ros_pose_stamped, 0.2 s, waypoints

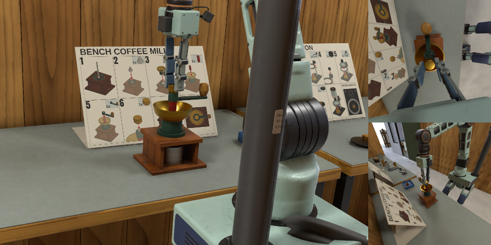R 511 -41 226, 0 0 -100, -99 -17 0, 29. Base. Camera -557 526 506, 83 -47 -31, -47 -88 7
pose: {position: {x: 0.5110, y: -0.0410, z: 0.2265}, orientation: {x: -0.765, y: 0.645, z: 0.002, w: 0.000}}
gripper: {position: 0.0290}
base: {forward: 0.0000, left: 0.0000, turn_left: 0.000}

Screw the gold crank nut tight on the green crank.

pose: {position: {x: 0.5118, y: -0.0399, z: 0.2267}, orientation: {x: -0.599, y: 0.801, z: 0.002, w: 0.001}}
gripper: {position: 0.0206}
base: {forward: 0.0001, left: 0.0002, turn_left: 0.000}
